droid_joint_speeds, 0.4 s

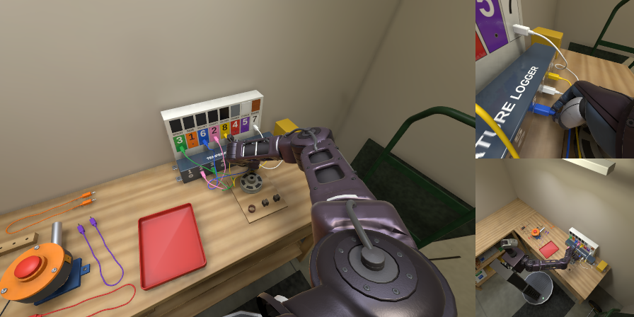R joints 66 50 -100 71 45 -68 162, 540 -400 33, 47 -2 -88, -33 -93 -15, 0, tips 5 41 101, 14 44 105, 6 37 53, -8 36 47, -18 35 43. Torso joints 763. Base. Head -37 46. Camera 109 -24 639, 56 -43 -71, -60 -80 1

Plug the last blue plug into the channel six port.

[0.00, -0.05, 0.01, -0.09, 0.02, 0.01, -0.04, 1.00, 0.000, 0.000, 0.000, 0.000, 0.000, 0.000, 0.000, 0.000, 0.000, 0.000, 0.000, 0.000, 0.000, 0.000, 0.000, 0.000, 0.000, 0.000, 0.000, 0.00, 0.00]
